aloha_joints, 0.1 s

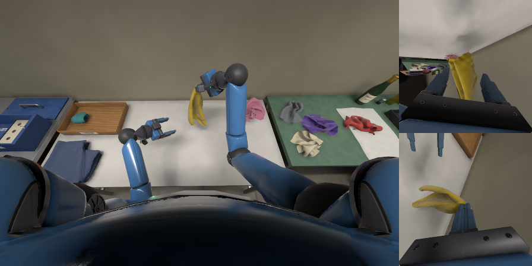R joints -13 30 117 27 -103 74, 597 3 421, 49 57 -66, 47 47 75, 2. L joints 18 -5 119 54 -84 -75, 502 167 237, 57 -66 -49, 82 52 26, 73. Torso joints 752. Base. Head 0 60. Camera 97 0 861, 50 0 -87, 0 -100 0
[0.322, -0.088, 2.076, 0.946, -1.463, -1.315, 0.78, -0.223, 0.531, 2.042, 0.473, -1.806, 1.285, 0.02, 0.752, 0.000, 0.000, 0.000, 0.001, 1.048]

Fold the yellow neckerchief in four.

[0.337, -0.103, 2.052, 0.999, -1.438, -1.309, 0.81, -0.206, 0.552, 2.039, 0.510, -1.817, 1.430, 0.01, 0.752, 0.000, 0.000, 0.000, 0.000, 1.048]
